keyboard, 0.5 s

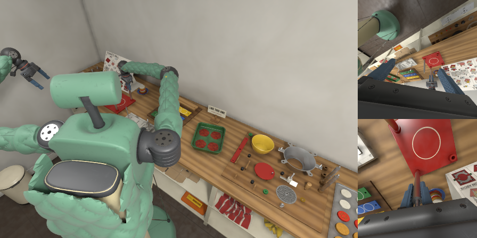R -438 945 1347, 0 100 0, -67 0 74, 17. L -874 675 1037, 42 90 6, -16 0 99, 110. Base. Camera 1098, -1 70 71, 100 1 0

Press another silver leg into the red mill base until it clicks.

R> a1 f4 x17
